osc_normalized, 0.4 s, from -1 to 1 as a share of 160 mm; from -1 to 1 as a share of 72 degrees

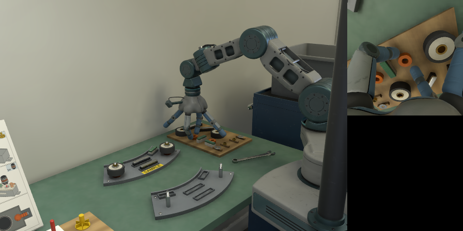R 636 32 35, 0 0 -100, 50 -87 0, 35, tips 0 -27 157, 124 0 138, 0 27 157, -124 0 138. Camera -448 787 582, 80 -49 -34, -53 -85 -4

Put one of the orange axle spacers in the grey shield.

[0.004, 0.000, -0.029, 0.000, 0.000, 0.000, 0.63, 0.000, 0.031, -0.001, 0.000, 0.000, 0.000, 0.000, -0.033, -0.001, 0.000, 0.000, 0.000]
